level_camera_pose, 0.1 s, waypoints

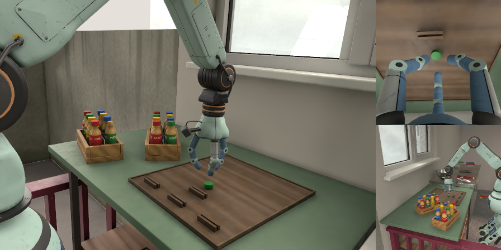R 75 311 728, -1 100 0, -14 0 99, 38, tips 0 -27 147, 24 14 146, -24 13 147. Base. Camera 382, 1 26 97, 100 -6 0
R519578432499600500486500599038t500500500i500500500m500500500 B500500500

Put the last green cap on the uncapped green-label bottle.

R520585431500600500487500599039m500501499
